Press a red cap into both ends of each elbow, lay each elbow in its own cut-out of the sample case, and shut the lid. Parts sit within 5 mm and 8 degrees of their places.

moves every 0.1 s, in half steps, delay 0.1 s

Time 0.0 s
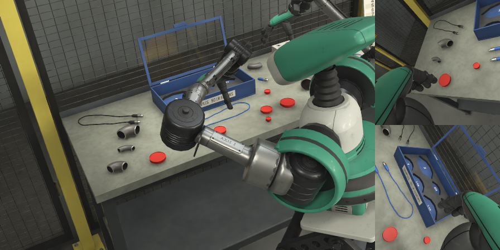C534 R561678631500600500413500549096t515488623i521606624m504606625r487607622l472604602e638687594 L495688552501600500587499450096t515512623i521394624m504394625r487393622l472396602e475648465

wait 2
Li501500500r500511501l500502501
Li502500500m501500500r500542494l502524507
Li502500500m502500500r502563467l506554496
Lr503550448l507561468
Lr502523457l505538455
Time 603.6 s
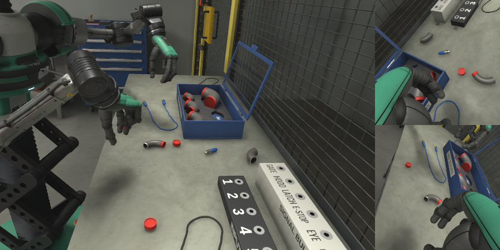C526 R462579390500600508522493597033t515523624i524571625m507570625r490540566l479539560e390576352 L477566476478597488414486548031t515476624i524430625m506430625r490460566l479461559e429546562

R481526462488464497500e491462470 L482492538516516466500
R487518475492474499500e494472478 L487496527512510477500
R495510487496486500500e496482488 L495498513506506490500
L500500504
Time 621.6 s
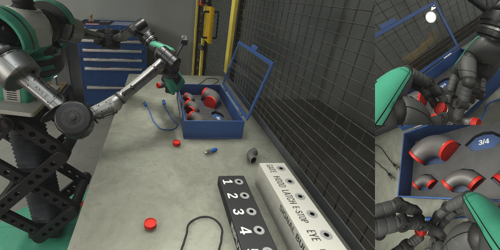C526 R484578503449536578573567517014t512537623i524564627m507566628r490543556l478542551e428581414 L484572507516594469405523520011t515466623i525441625m506439625r490457556l478458551e407558596

L491488505
L490474509i496517493m499516493
L492472510
Ri498486495m498483492 L494476508
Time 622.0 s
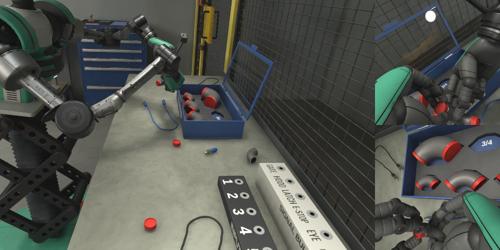C526 R484576504449535579573566518014t513534624i524562626m508564627r490543556l478542551e429581415 L482569509515594469405522520011t515466623i525441626m506439625r490457556l478458551e407556597

L496482505
Rt503527489i498489496m498487494
hold
R502508496497500501500
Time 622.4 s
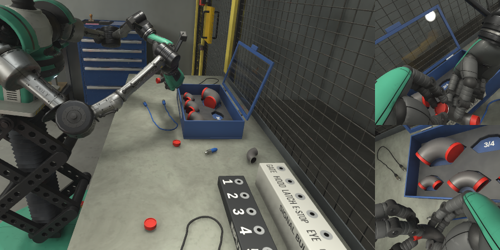C526 R484575504449535579573565519014t515532624i524560626m507561626r490543556l478542551e429581415 L482566510515594469405522520011t515466623i526441625m506439625r490457556l478458551e407555597

Rt501528489m498488495
L499492502
L500500500
L501506498
Rt502529488 L501504498
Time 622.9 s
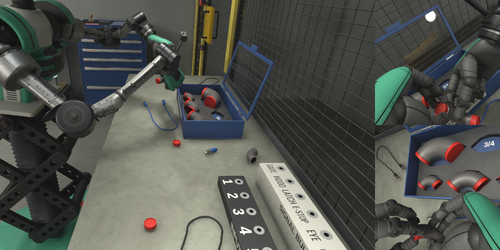C526 R484575504449535578573566519014t514532624i524560626m505561626r490543556l478542551e429581415 L482567509516594469405522520011t515466623i526441625m506439625r490457556l478458551e407556597

hold
hold
Lt503477491i496512495m500513494
Rt501528488 Lt501492498i498504499m500504498
Lt500501500i500499500m500499500
